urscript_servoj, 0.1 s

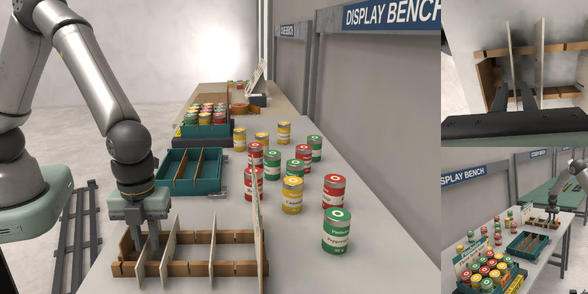R joints 20 32 -26 110 20 43 -133, 404 -317 50, 0 0 -100, 97 -25 0, 22. Torso joints 479. Base. Camera 467 -835 449, 18 91 -36, 98 -21 -5
servoj([0.3492, 0.5574, -0.4609, 1.9183, 0.3538, 0.7450, -2.3296])
rq_move(205)
set_torso([0.479])
set_base([0.000, 0.000, 0.0000])

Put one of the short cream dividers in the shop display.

servoj([0.3476, 0.5577, -0.4628, 1.9183, 0.3552, 0.7454, -2.3220])
rq_move(255)
set_base([0.000, 0.000, -0.0001])
